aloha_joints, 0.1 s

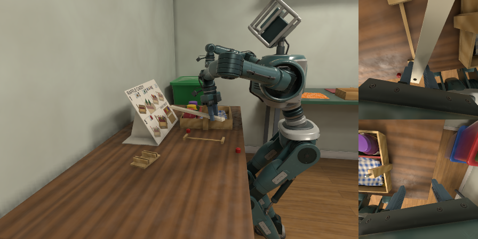R joints 121 72 -103 94 101 -105 2, 427 -423 1031, 1 1 -100, 35 -94 0, 68. L joints 113 46 -113 122 109 -85 43, 337 184 913, -18 9 -98, -46 -89 1, 27. Torso joints 325. Base. Camera 245 1287 1248, 23 -93 -30, -97 -23 -3
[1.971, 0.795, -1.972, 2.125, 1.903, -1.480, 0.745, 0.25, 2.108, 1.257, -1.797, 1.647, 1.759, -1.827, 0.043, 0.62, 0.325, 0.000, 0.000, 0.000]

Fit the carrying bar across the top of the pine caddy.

[1.992, 0.669, -1.907, 1.985, 1.951, -1.544, 0.549, 0.00, 2.108, 1.257, -1.797, 1.647, 1.760, -1.827, 0.043, 0.62, 0.325, 0.000, 0.000, 0.000]
